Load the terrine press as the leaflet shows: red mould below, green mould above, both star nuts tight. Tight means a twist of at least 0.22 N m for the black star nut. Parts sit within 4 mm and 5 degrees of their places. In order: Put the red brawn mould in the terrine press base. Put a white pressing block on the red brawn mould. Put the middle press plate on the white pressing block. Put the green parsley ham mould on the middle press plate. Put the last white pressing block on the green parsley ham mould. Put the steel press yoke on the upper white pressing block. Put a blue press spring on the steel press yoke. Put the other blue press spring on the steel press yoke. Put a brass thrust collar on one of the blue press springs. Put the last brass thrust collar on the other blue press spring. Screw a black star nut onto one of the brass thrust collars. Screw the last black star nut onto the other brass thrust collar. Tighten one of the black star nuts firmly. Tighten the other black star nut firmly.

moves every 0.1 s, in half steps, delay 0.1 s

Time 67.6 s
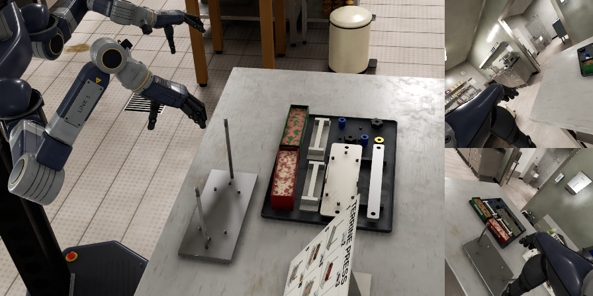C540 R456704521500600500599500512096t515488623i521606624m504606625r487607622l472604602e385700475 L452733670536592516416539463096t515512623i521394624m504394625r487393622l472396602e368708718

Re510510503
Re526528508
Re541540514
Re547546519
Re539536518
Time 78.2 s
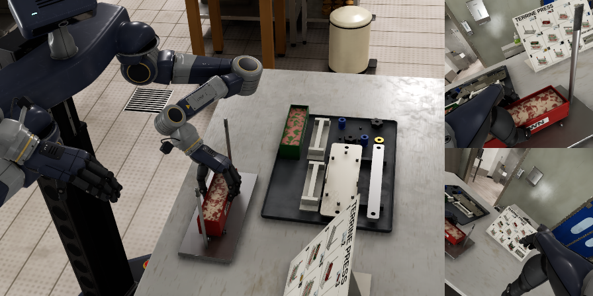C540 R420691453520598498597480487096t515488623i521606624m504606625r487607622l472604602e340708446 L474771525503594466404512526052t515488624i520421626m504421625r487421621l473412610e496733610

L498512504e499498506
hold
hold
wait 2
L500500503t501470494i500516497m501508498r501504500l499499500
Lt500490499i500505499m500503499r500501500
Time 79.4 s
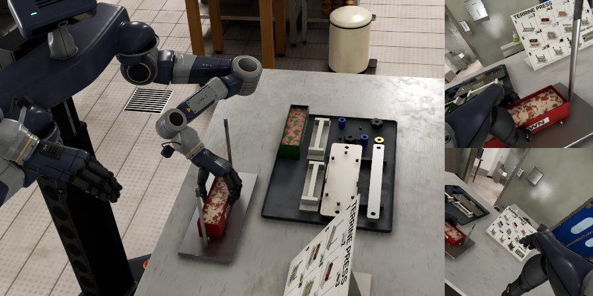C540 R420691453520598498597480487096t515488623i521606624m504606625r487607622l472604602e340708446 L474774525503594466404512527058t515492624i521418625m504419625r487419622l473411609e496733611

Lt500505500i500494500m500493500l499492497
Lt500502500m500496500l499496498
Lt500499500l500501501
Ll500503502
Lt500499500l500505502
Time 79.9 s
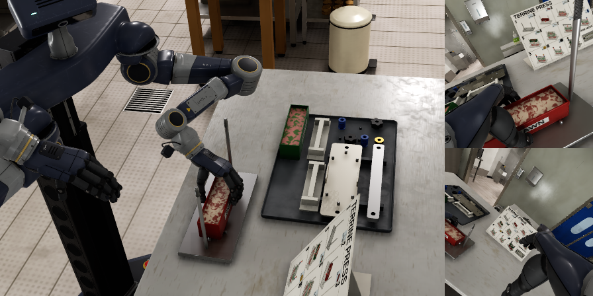C540 R420691453520598498597480487096t515488623i521606624m504606625r487607622l472604602e340708446 L474774525503594466404512527071t515497624i521411626m504411625r487410622l472403606e496733611

hold
Ll500502501
hold
L498494501t500495500i500503500m500504500r500504500l500506501
L498470501t500488500i500511500m500512500r500512500l500511501
L500444503t500493500i500507500m500507500r500507500l500505500
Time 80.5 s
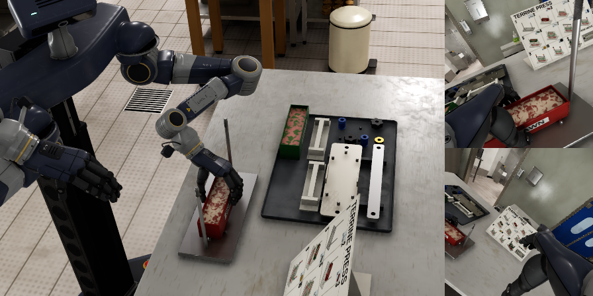C540 R420691453520598498597480487096t515488623i521606624m504606625r487607622l472604602e340708446 L474773525503594466404512527068t515495624i521412626m504412625r487411622l472410609e496733611

L502418503t501491500m500501500r500504500l500503500e509464488
L510404500t502479497i500507499m500502499e511452489
L538422491504502499500t503465491i500518497m500510498r500503500l500503500e509458506
L574448481506502498500t499503500i500502500m500503500e504468522
L595464483506500498500m500500501e502476532
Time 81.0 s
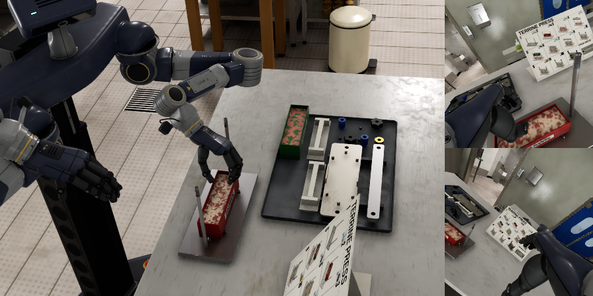C540 R420691453520598498597480487096t515488623i521606624m504606625r487607622l472604602e340708446 L478753524503595468405512527028t517468621i521428624m504422624r487420622l472419609e498724609

L601474493506500498500t498519504e499482538
L596482517508502497500e495488549
L590488542508502497500e490494566
L580492565508500497500e484498578
L571494579508500497500e477502578
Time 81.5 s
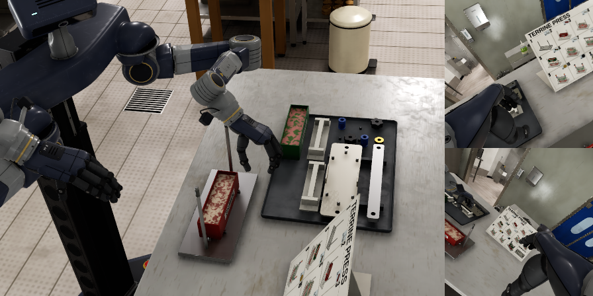C540 R420691453520598498597480487096t515488623i521606624m504606625r487607622l472604602e340708446 L505747526504597475405511530045t515483624i521423625m504422625r487422622l472420609e497719621

L564498587508500497500e470506583
L558502589509500498500e466506581
L554502590509500498500e464508571
L554504590508500497500e460510566
L554510590508502497500e455512567
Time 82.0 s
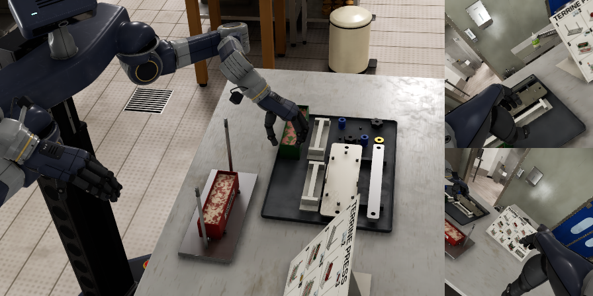C540 R420691453520598498597480487096t515488623i521606624m504606625r487607622l472604602e340708446 L522747549506598483406511531046t515483624i521423625m504422625r487422622l472420609e489720643

L552516591507502500500e455512557
L551522589507500500500e458514547
L550530588508500497500e457520543
L547538585508500497500e460522536
L545544582508500497500e463522528
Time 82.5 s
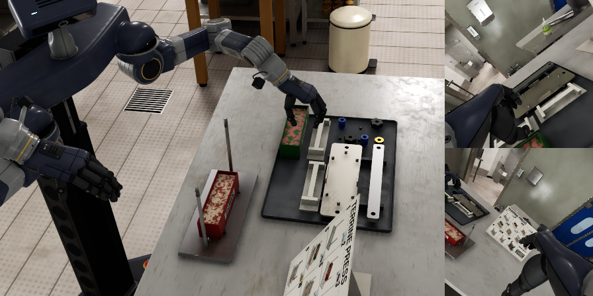C540 R420691453520598498597480487096t515488623i521606624m504606625r487607622l472604602e340708446 L537752574508599490406511533046t515483624i521423625m504422625r487422622l472420609e476724658

L544550580508502497500e465522524
L539556574508502497500
L525558549
L511552524
L503532508
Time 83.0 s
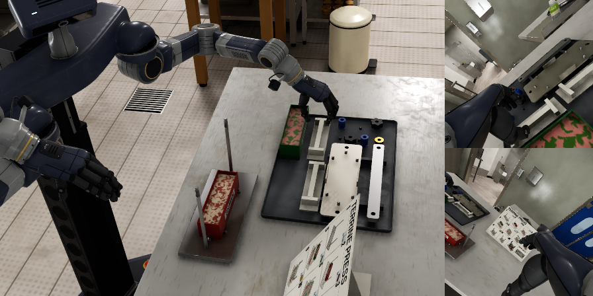C540 R420691453520598498597480487096t515488623i521606624m504606625r487607622l472604602e340708446 L548767594509599496407510535046t515483624i521423625m504422625r487422622l472420609e467732664

L500510503502498499500
hold
hold
L497512500t500495500i500504500m500504500r500504500l500504500
L498526501i500505500m500505500r500505500l500505500
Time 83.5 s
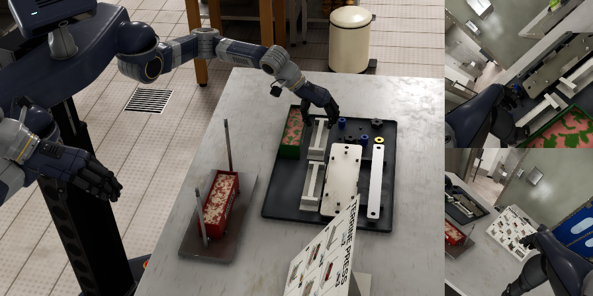C540 R420691453520598498597480487096t515488623i521606624m504606625r487607622l472604602e340708446 L549771595510599496406510534046t515483624i521423625m504422625r487422622l472420609e466734664

L498532501t500495500i500505500m500505500r500505500l500505500
L498532501t500496500i500505500m500505500r500505500l500505500e498510497
L498532501501500502500t500497500i500505500m500505500r500505500l500505500
L498528501t500497500i500505500m500505500r500505500l500505500
L496518501t500497500i500505500m500505500r500505500l500505500
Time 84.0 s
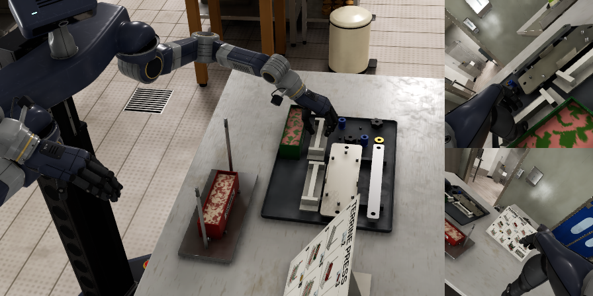C540 R420691453520598498597480487096t515488623i521606624m504606625r487607622l472604602e340708446 L549779595509600497406510534029t515474624i521431625m504430625r487430622l472428609e465738663

L496506501t501497500i500505500m500505500r500505500l500505500
Lt501497500i500505500m500505500r500506500l500505500
Lt500497500i500505500m500505500r500506500l500505500
Lt500497500i500505500m500505500r500506500l500505500
Lt500497500i500501500m500505500r500506500l500505500
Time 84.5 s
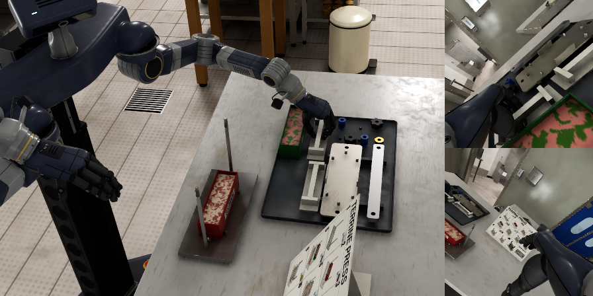C540 R420691453520598498597480487096t515488623i521606624m504606625r487607622l472604602e340708446 L549782595509600497406509534015t515468624i521438625m504438625r487439622l472436609e465739662

Lt500497500m500505500r500506500l500506500
Lt500501500i500502500m500501500l500506500
Lt501494499i500505499m500501499r500502499
Lt501488496i500507498m500502498r500503499
Lt501485495i500507497m500503498
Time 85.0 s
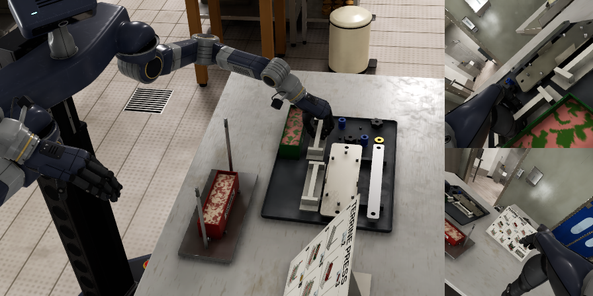C540 R420691453520598498597480487096t515488623i521606624m504606625r487607622l472604602e340708446 L549782595509600497406510534012t515468625i521441626m504442626r487445622l472445609e465739662

hold
Lt501486496i500509498m500504499r501503499l500501500
hold
L498494501i499509497
L498472501
